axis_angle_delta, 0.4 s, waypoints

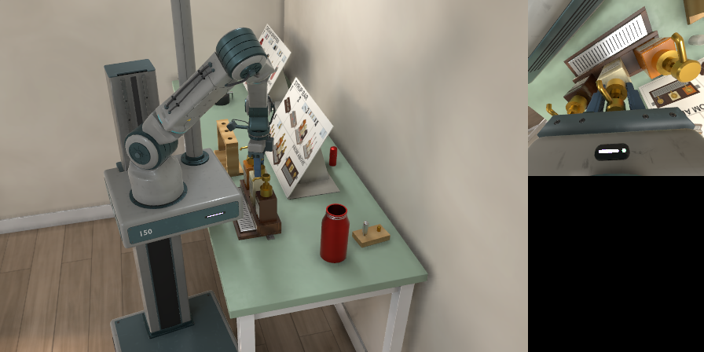R 10 334 163, 1 -1 -100, -84 55 -1, 37. Base. Camera 1348 -201 1077, -77 32 -55, 39 92 -1

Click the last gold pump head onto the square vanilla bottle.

position: 0.0 0.0 -1.1; rotation: 0.98 -0.19 0.10 0.1; gripper: 2.7
base: 0.0 0.0 0.0
